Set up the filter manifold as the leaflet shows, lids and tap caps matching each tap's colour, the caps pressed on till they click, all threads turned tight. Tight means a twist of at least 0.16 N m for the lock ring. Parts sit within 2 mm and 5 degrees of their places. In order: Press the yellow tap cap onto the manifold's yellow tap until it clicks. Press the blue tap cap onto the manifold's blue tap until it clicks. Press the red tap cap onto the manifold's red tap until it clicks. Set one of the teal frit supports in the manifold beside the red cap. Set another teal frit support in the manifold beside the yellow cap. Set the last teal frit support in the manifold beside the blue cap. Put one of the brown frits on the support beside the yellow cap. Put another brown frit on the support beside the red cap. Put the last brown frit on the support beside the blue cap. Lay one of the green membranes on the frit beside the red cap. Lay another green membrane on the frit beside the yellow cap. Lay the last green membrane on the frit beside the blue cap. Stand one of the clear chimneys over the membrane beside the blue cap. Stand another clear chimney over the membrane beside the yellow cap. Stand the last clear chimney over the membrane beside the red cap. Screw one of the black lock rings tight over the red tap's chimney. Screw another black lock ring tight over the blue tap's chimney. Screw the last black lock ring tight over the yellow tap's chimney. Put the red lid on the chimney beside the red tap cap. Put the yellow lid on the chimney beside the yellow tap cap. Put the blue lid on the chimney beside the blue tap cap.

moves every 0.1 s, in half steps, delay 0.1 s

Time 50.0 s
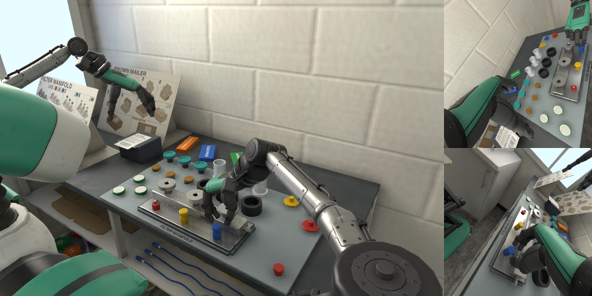C527 R492620394500600499419501558022t515528625i525567627m506564625r490540563l479539557e535572300 L428579464500600500403500474096t515512623i521394624m504394625r487393622l472396602e339566422

R595514429500512500500r500500502l500500502e499522416
R595524433500512500500
R587530436499512498500
R568534446497510499500r500501501l501500501
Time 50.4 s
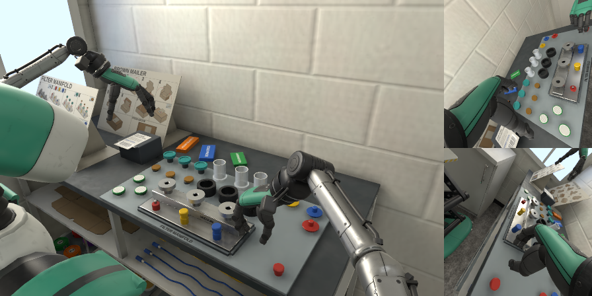C527 R512620378500600500425500566035t515522625i524571625m506571625r490540565l478539559e534576281 L428579463500600500403500474096t515512623i521394624m504394625r487393622l472396602e339566422

R544530465498508501500
R523522483
R508512495499502498500
hold
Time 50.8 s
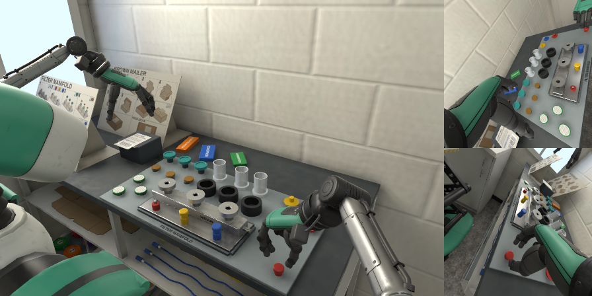C527 R523627370499600499429500570035t515522625i524571625m506571625r490540566l479539560e532579273 L428579463500600500403500474096t515512623i521394624m504394625r487393622l472396602e339566422

hold
hold
hold
R500508500
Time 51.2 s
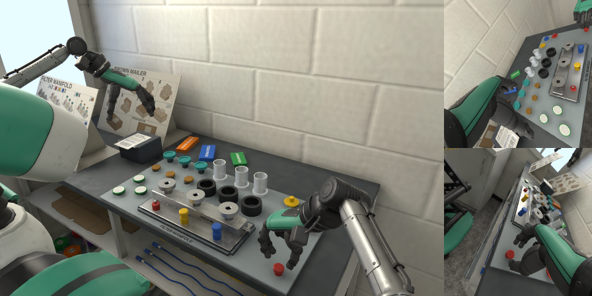C527 R523627370500600499429501570035t515522625i524571625m506571625r490541566l479539560e532579273 L428579463500600500403500474096t515512623i521394624m504394625r487393622l472396602e339566422

R499518503
R498524501
R500524500
R502522499
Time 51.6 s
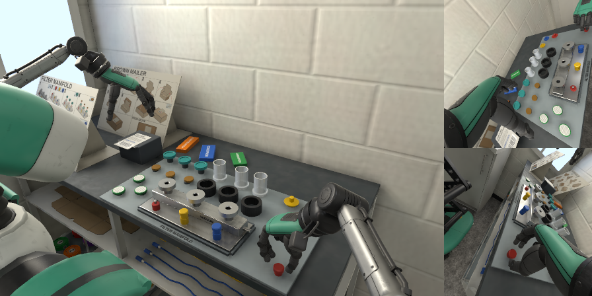C527 R523631370500600499429501570035t515522625i524571625m506571625r490541566l479539560e533580273 L428579463500600500403500474096t515512623i521394624m504394625r487393622l472396602e339566422

R500516500
R499510498
hold
hold
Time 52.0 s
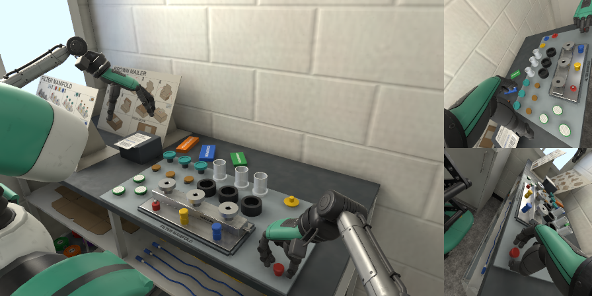C527 R523634370500600499429501570035t515522625i524571625m506571625r490541566l479539560e533581273 L428579463500600500403500474096t515512623i521394624m504394625r487393622l472396602e339566422

R500498500
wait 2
Rt500506500i500496500m500496500
hold
Rt500506500i500495500m500496500
Rt500505500i500495500m500495500
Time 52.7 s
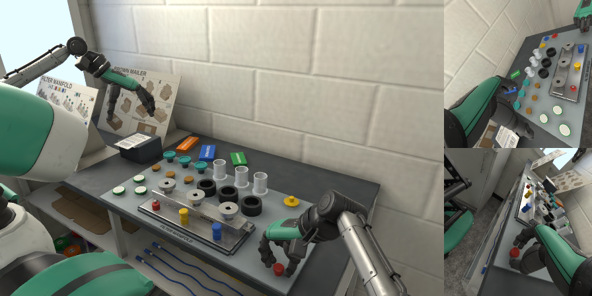C527 R523634370500600499429501570027t515527625i524568625m506568625r490541566l479539560e533581273 L428579463500600500403500474096t515512623i521394624m504394625r487393622l472396602e339566422

Rt500505500i500495500
Rt500505500i500495500m500495500
Rt499500500i500495500m500495500
Rt500504498i500499499m500499499
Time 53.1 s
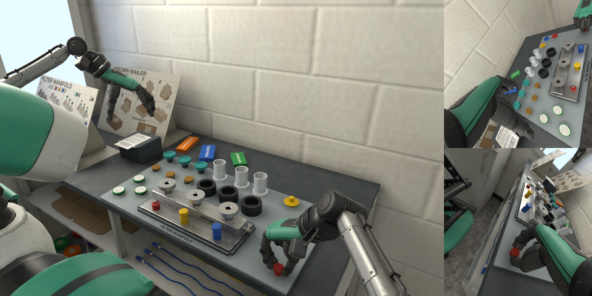C527 R523634370500600499429501570019t515530625i524563626m506564626r490541566l479539560e533581273 L428579463500600500403500474096t515512623i521394624m504394625r487393622l472396602e339566422

Rt500509497i499498499m500498498r500500498l500500498
Rt501515496i499497499m500497498r500500497
R498492501501498502500t501512497i499495499l501500497
R497476502i499494498m500495498r500500497
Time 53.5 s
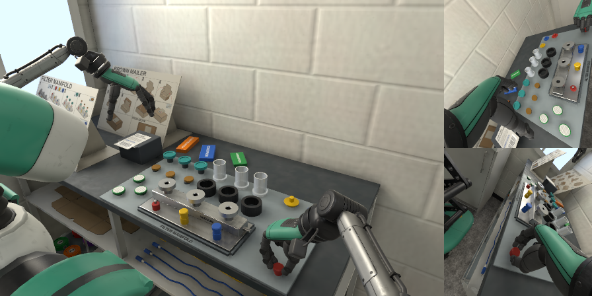C527 R523634370500600499429500570017t515532624i524564626m506564625r490540564l479539558e533581273 L428579463500600500403500474096t515512623i521394624m504394625r487393622l472396602e339566422

R481460512500498500500m500494498r500500497l501501497
R457448529500496500500e506478529
R436450545500496500500r500500497l500500498
R420458557500496500500l500500498
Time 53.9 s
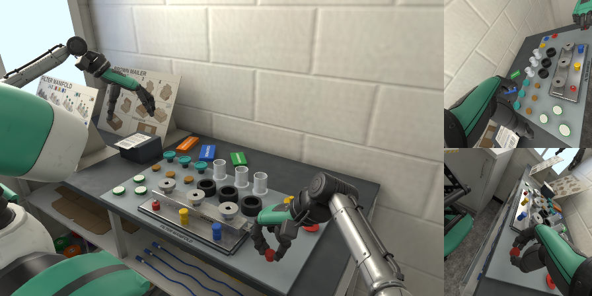C527 R517625374499600499427500569017t515532624i524564625m506564625r490540561l479540555e533578276 L428579463500600500403500474096t515512623i521394624m504394625r487393622l472396602e339566422

R412468563500494500500r500500497l500500498
R409474566500494500500e505474575
R409480566501494502500r500501498l500501498e499470581
R408484565501494502500
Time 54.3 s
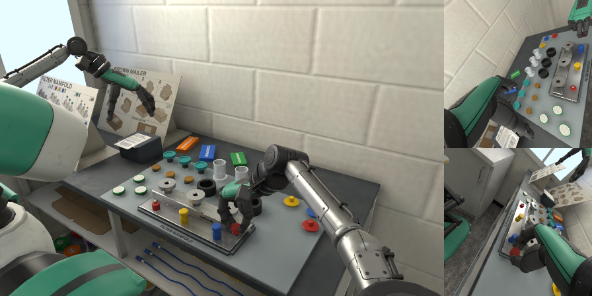C527 R498619388500600499424501566017t515532624i524564625m506564625r490540558l479540553e535573290 L428579463500600500403500474096t515512623i521394624m504394625r487393622l472396602e339566422

R408488565500494500500
R407488566502494499500r499501499l500501499
R407494566503494501500e474478590
R407498566
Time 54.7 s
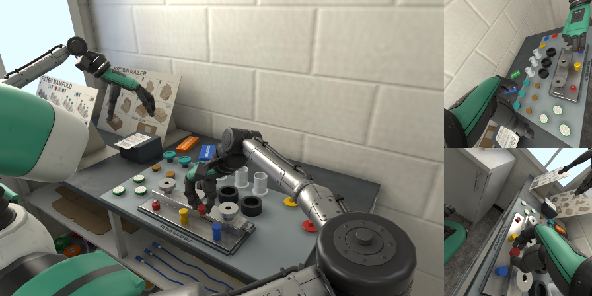C527 R479616402500600499421501562017t515532624i524564625m506564625r490541557l478541551e532569310 L428579463500600500403500474096t515512623i521394624m504394625r487393622l472396602e339566422

R408500565501496502500r500501499
R408502565501494502500
R412506563503494501500e447494585
R417510559502494499500e445494575
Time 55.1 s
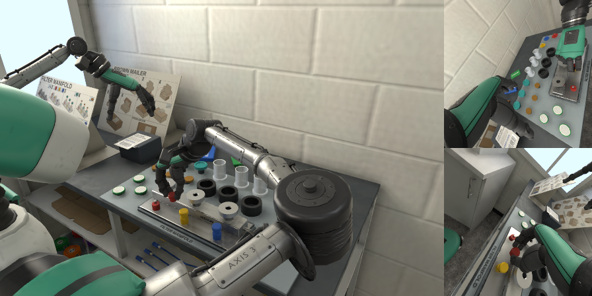C527 R459617416499600498419500559017t515532624i524564625m506564625r490542556l478542551e524566329 L428579463500600500403500474096t515512623i521394624m504394625r487393622l472396602e339566422

R435516548e453504560
R458522531501498502500e471512537
R480514517
R493508504
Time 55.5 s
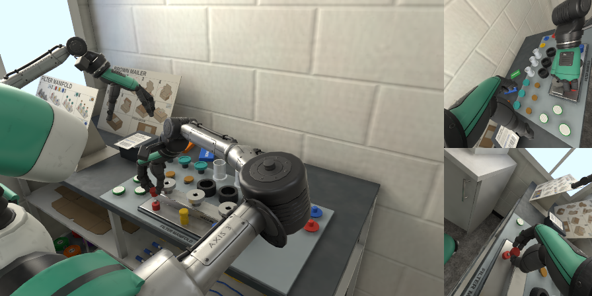C527 R446620425499600499418500557017t515532624i524564625m506564625r490542556l478542551e514567343 L428579463500600500403500474096t515512623i521394624m504394625r487393622l472396602e339566422

R500502500502500499500
R502500499
hold
hold
R502506499
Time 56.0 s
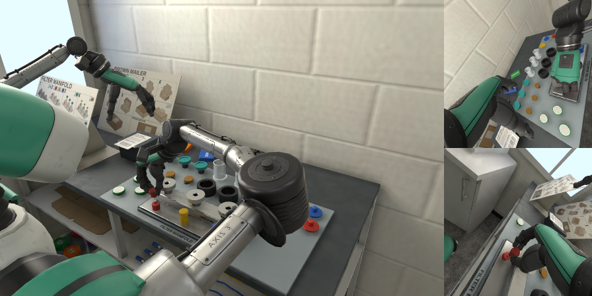C527 R446621425500600499418500557017t515532624i524564625m506564625r490542556l478542551e514567343 L428579463500600500403500474096t515512623i521394624m504394625r487393622l472396602e339566422

R503514498
R503520498
R501520497
R499518498
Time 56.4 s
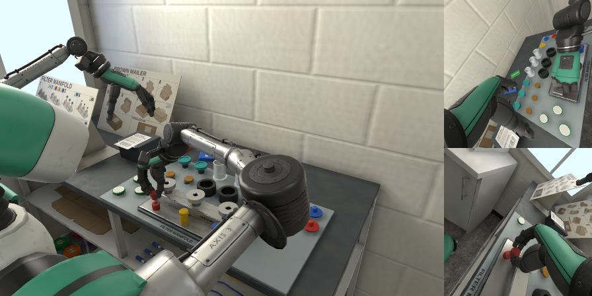C527 R447623425499600499418500557017t515532624i524564625m506564625r490542556l478542551e514568343 L428579463500600500403500474096t515512623i521394624m504394625r487393622l472396602e339566422

R500514500
hold
hold
hold
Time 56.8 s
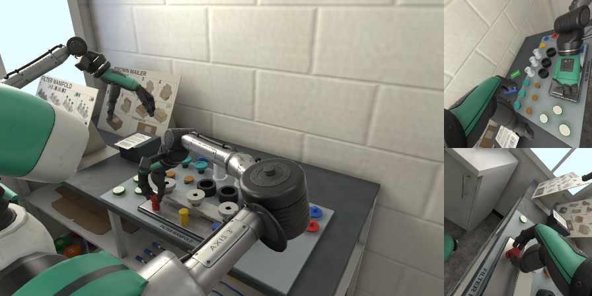C527 R447626425499600499418500557017t515532624i524563625m506564625r490542556l478542551e514570344 L428579463500600500403500474096t515512623i521394624m504394625r487393622l472396602e339566422

Rt501505499i500497499m500497499
Rt499500500i500499500m500499500
Rt500499500i500501500m500501500
Rt500499500i500502500m500502500
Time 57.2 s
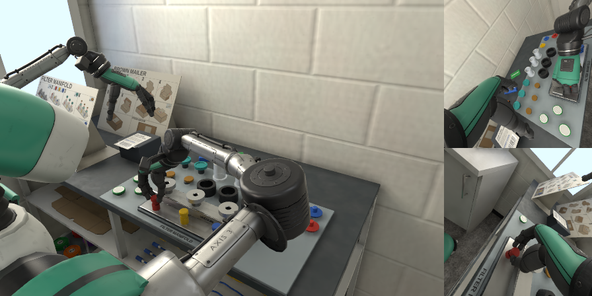C527 R447626425499600499418500557019t515530625i524564625m506564625r490542556l478542551e514570344 L428579463500600500403500474096t515512623i521394624m504394625r487393622l472396602e339566422

Rt500499500i500502500m500502500
Ri500502500m500502500
Rm500501500
Rt500498500i500499500m500499500r500499501l500499501
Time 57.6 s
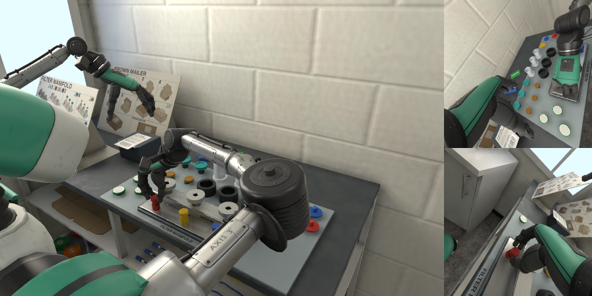C527 R447626425499600499418500557022t515529625i524566625m506567625r490542556l478542551e514570344 L428579463500600500403500474096t515512623i521394624m504394625r487393622l472396602e339566422

R500496500i500499500m500499500r500497503
R500490500r500498506l501498505
R497484499i500501500l500499504
R497482499l501498504
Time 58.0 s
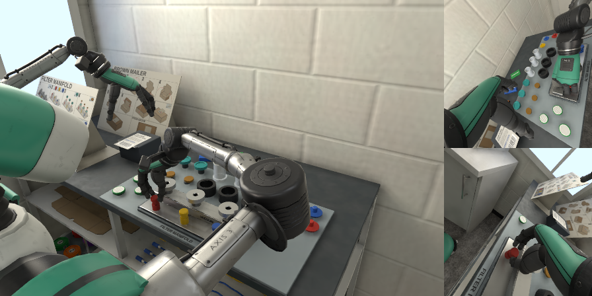C527 R447625425499600499418500557023t515528625i524566625m506566625r490540560l478540554e514569343 L428579463500600500403500474096t515512623i521394624m504394625r487393622l472396602e339566422

R498486501r500500502l501498503
R500494500r500500502l501499503
Rr500500502
Rr500500502
Rr500500502l500500501
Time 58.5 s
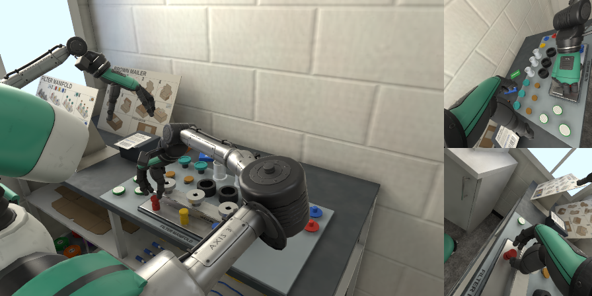C527 R446623425499600499418500557024t515527625i524567625m506566625r490540564l479538558e514568343 L428579463500600500403500474096t515512623i521394624m504394625r487393622l472396602e339566422

Rt500506500i500495500m500495500l500501501
hold
Ri500495500m500495500
Rt500505500i500495500m500495500
Rt500505500i500495500m500495500
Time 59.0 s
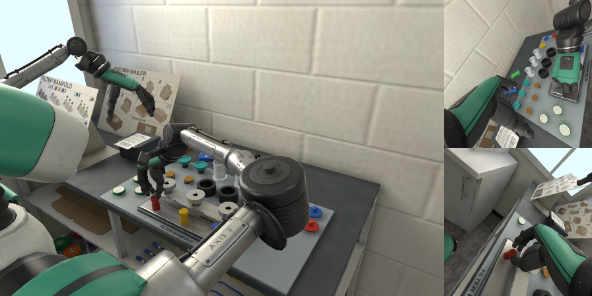C527 R446623425499600499418500557014t515533625i524562625m506561625r490540566l479539559e514568343 L428579463500600500403500474096t515512623i521394624m504394625r487393622l472396602e339566422

Rt500505500i500495500m500495500
Rt500505500i500495500m500495500
Rt500505500i500495500m500495500
Rt500505500i500494500m500495500
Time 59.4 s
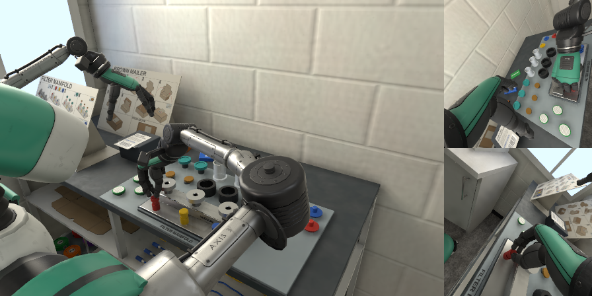C527 R446623425499600499418500557003t515538625i524556626m506555625r490540566l479539559e514568343 L428579463500600500403500474096t515512623i521394624m504394625r487393622l472396602e339566422

Rt500505498i499497499m500497499
R500504500t501511496i498494498m499495497r500501498l500500498
R500512500t501518492i498492496m499491495r500500497
R500518500t501510497i499495499m499495498r500500497l501500497
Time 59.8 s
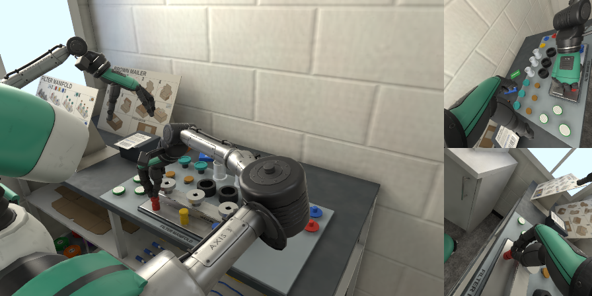C527 R446623425499600499418500557000t515543624i523552625m506551625r490540565l479539559e514569343 L428579463500600500403500474096t515512623i521394624m504394625r487393622l472396602e339566422

R502524499t501507498i499497499m500496499r500500497e500502500
R502530499499500498500t501514495i498493498m499493497r500500497l501501498
R502538499t502520491i497491496m499490495r500500497l500500498
R502540499r500500497l500500498
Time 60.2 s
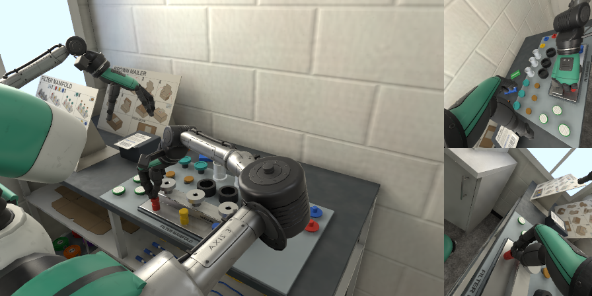C527 R446624425499600501418499557000t515544624i523550625m506550625r490540562l479540556e514568343 L428579462500600500403500474096t515512623i521394624m504394625r487393622l472396602e339566422

Rt502519492i498492496m500492495l500500498
Rt503520492i498491496r500501497l500501498
hold
hold
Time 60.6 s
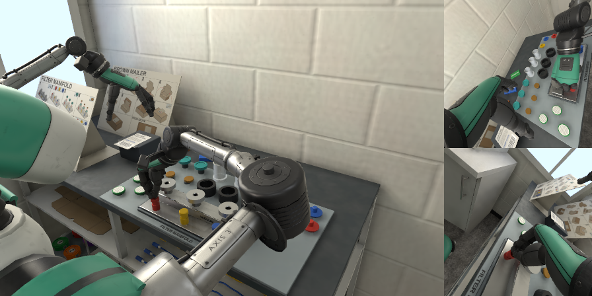C527 R446624425499600501418499557000t515545624i523551625m505549624r490540559l479540553e514568343 L428579462500600500403500474096t515512623i521394624m504394625r487393622l472396602e339566422

R501524502t502516493i498493497m500494497 L508512521t500495501i500505501m500506500r500506500l500504502
R503504501496500498500t501501498i500504500m500505500r500500503l500500502 L517526539t500489501i500511501m500511500r500511500l500508504
R510474496497506499500t500482501i502518502m501519502r500499504l501499506 L526542557t500489501i500512501m500512500r500512500l500508504
R523442488500514500500t501482501i501516501m500516501r500499508l500499506 L533552567t500488500i500512500m500512500r500512500
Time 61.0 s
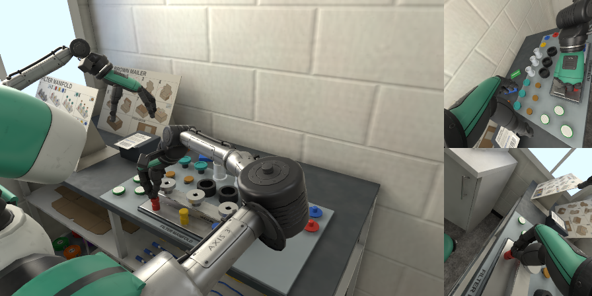C527 R446624425500600499418500557000t515545624i523552625m506551625r490541558l479541553e514568344 L429581466500600500403500474092t515507624i521400625m504399625r488399622l472400604e341567423

R546424471500520500500t500480501i500514499m500516500l500500503e527450450 L536560569t500488500i500511500m500512500r500512500l501506503
R569428456500524500500t500489500i499507499r499501503l500500502e537454432 L536566569t500497500i500501500m500501500r500506500l501507503
R587442450500526500500r500500502e543466418 L535572570502498499500t500485500i500507500m500504500r500506500l500510502
R593454449500526500500m500502500r500500501e543480414 L535578570t500496500i500504500m500504500l500507501
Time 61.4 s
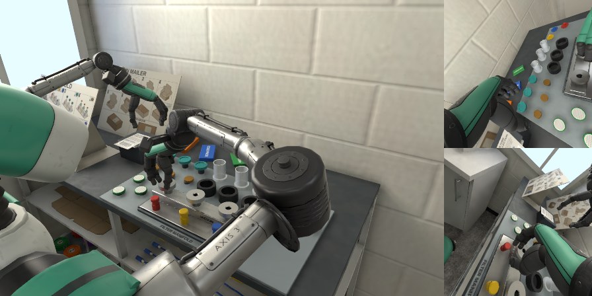C527 R456611420500600499426500568030t515525624i524569625m506570625r490540565l479540558e519560334 L436594481500600500403500474065t515493624i521413626m504413625r488413622l473408608e350568428

R595464448498526501500l500499501e540488409 L532586565t500491500m500504500
R596468447498526501500e534494408 L529588557t501480497i500511499m500509499
R600472444497526499500e527500412 L521582541t500500499i500501500m500501500
R600474444499526498500e523506412 L514570526t500507500i500498500m500501500
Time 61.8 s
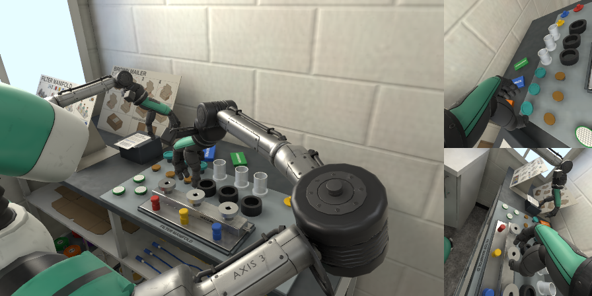C527 R473603410499600500439500579034t515522624i524571626m506571625r490540566l479539560e528557314 L442609493500600500404500473054t515486625i521417626m504415625r488416622l472415609e362573431

R600478444499526498500e518512413 L507550515502498499500
R600482444499526498500e513516419 L501530506
R601486443497526499500e508518422 L498514501
R601486443498526501500e504520427
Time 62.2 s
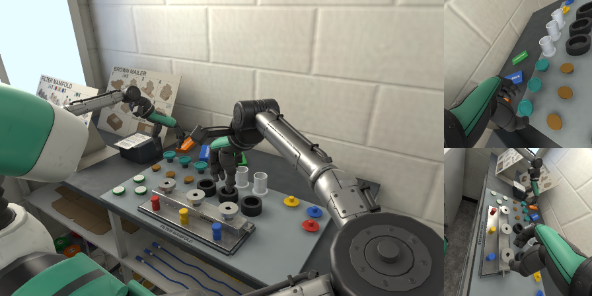C527 R497597397500600500458500591034t515522624i524571626m506571625r490540566l478539560e532560295 L445623499500600500404500473056t515488624i521417625m504418625r488416622l472415609e367578432

R600488444500526500500e500520432 L500500500
R600490444499526498500
R596496447499524498500
R590498451499522498500
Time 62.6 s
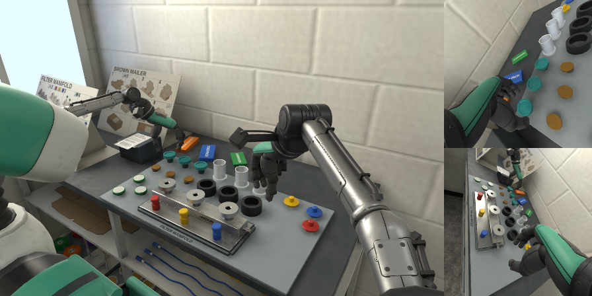C527 R519595385499600500476500597034t515522624i524571626m506572625r490540566l478539560e532564280 L445623499500600500404500473056t515489624i521417625m504418625r488416622l472415609e366578432

R568502462497518499500
R543506475499514498500
R520506490
R505502497
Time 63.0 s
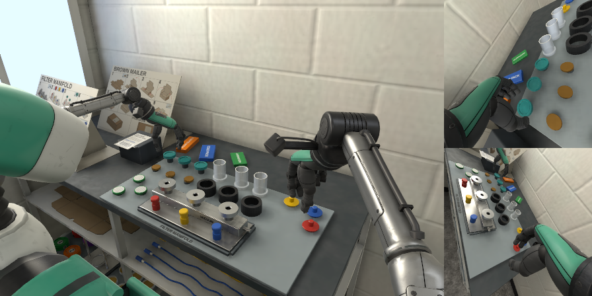C527 R534595376500600500490500600034t515522624i524571626m506572625r490540566l478539560e531569272 L445623499500600500404500473056t515489624i521417625m504418625r488416622l472415609e366578432

hold
hold
L498508501
L498516501
L498522501
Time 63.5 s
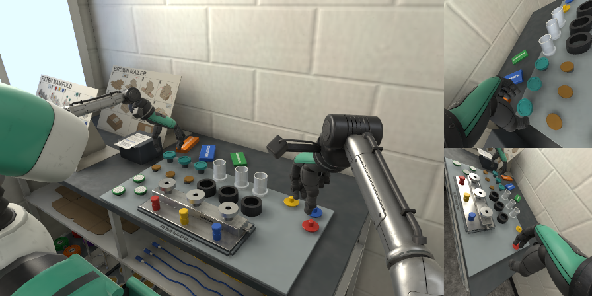C527 R534595376500600499491501600034t515522624i524571626m506572625r490540566l478539560e531569272 L445624499500600500404500473056t515489624i521417625m504418625r488416622l472415609e366578432

L498522501
L500522500
L500516500
L500508500
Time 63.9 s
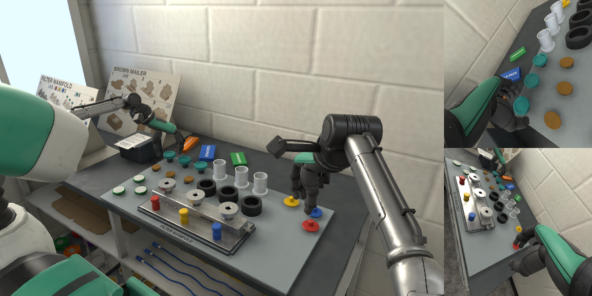C527 R534595376500600499491501600034t515522624i524571626m506572625r490540566l478539560e531569272 L445629499500600500404500473056t515489624i521417625m504418625r488416622l472415609e366580433

hold
hold
hold
Lt500495500i500505500m500505500r500505500l500505500
hold
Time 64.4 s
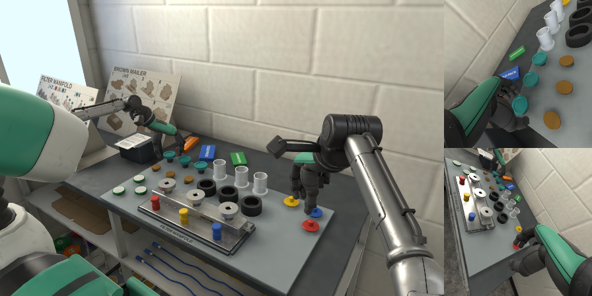C527 R534595376500600499491501600034t515522624i524571626m506572625r490540566l478539560e531569272 L445630499500600500404500473056t515489624i521417625m504418625r488416622l472415609e366581433

Lt500495500i500505500m500505500r500505500l500505500
Lt500496500i500505500m500505500r500505500l500505500
Lt500496500i500505500m500505500r500505500l500505500
Lt500496500i500505500m500505500r500505500l500505500
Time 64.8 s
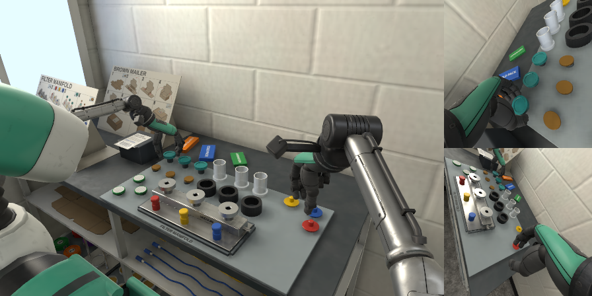C527 R534595376500600499491501600034t515522624i524571626m506572625r490540566l478539560e531569272 L445630499500600500404500473043t515483624i521424626m504425625r488423622l472422609e366581433

Lt500496500i500505500m500505500r500505500l500505500
Lt500499500i500501500m500501500r500506500l500505500
Lt500495499i500503499
Lt500490498i500504499m500502499
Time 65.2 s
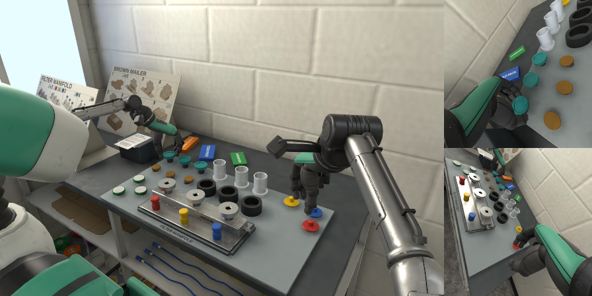C527 R534595376500600499491501600034t515522624i524571626m506572625r490540566l478539560e531569272 L445630499500600500404500473040t515482625i521427626m504427626r488430622l472428609e366581433

Lt500488498i500506499m500503499
Lm500504499
L500494500i500507499m500505499r500502500l500502500
L500484500
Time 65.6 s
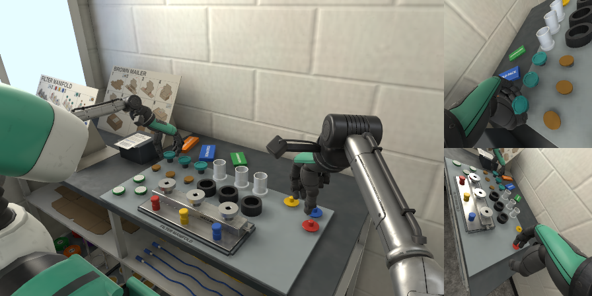C527 R534595376500600499491501600034t515522624i524571626m506572625r490540566l478539560e531569272 L445630499500600500404500473038t515480624i521427625m504426626r488431622l472429609e366581433

L502474499
L502470499
L500464493501500502500e496478498
L500456486t502489499i499507499
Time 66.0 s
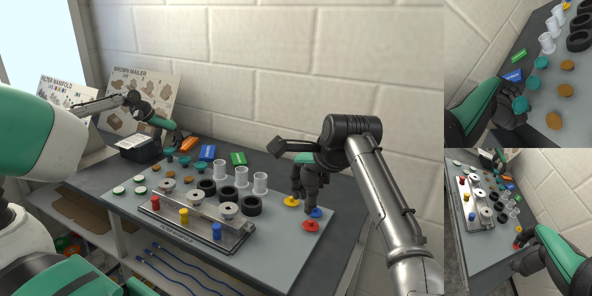C527 R534595376500600499491501600034t515522624i524571626m506572625r490540566l478539560e531569272 L445625499500600500404500473038t515480624i522427625m504427626r488433622l472431609e366579433

L504446462
L509446431
L511452408
L512462395
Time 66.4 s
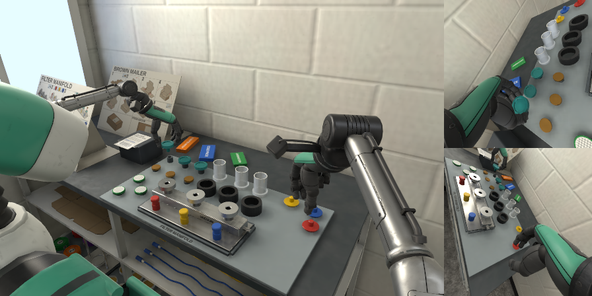C527 R534596376500600499491501600034t515522624i524571626m506572625r490540566l478539560e531569272 L446614488499600501404500473038t516481625i521427626m504427626r488433622l472431609e361574431

L515472392e455480485
L514480390
L515486389t500489498
L514490387
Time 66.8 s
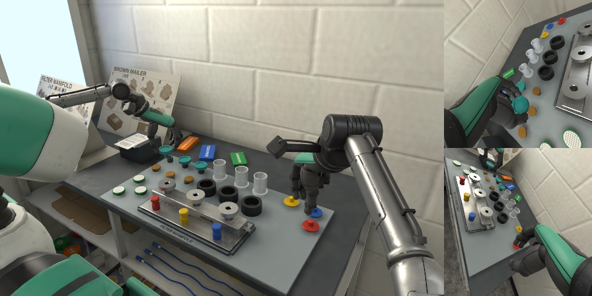C527 R534596376500600499491501600034t515522624i524571626m506572625r490540566l478539560e531569272 L449609468500600501404500473038t516481625i521427626m504427626r488433622l472431609e350570428

L514494390
L513498397
L511504415
L508508441e498490497
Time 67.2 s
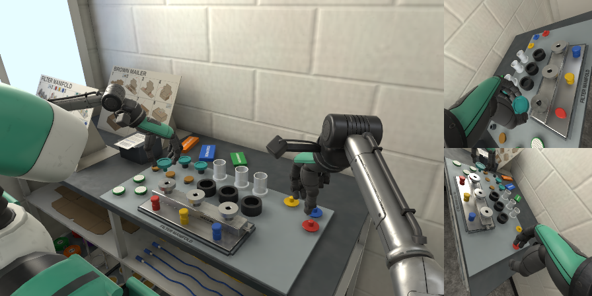C527 R534595376500600499491501600034t515522624i524571626m506572625r490540566l478539560e531569272 L453608443500600501404500473038t516480625i521427626m504427626r488433622l472431609e346569426

L505508466e499492498
L501504487
hold
hold
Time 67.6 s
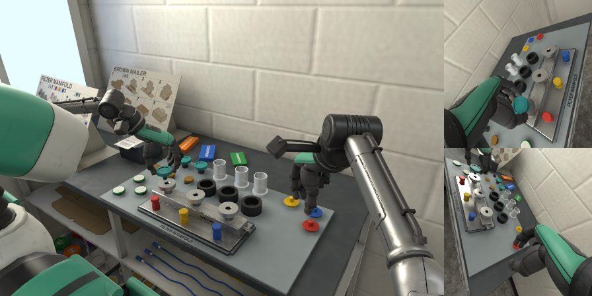C527 R534595376500600499491501600034t515522624i524571626m506572625r490540566l478539560e531569272 L453609437500600501404500473038t516480625i521427626m504427626r488433622l472431609e346568426

hold
hold
L503506501
L506514501
L504520500
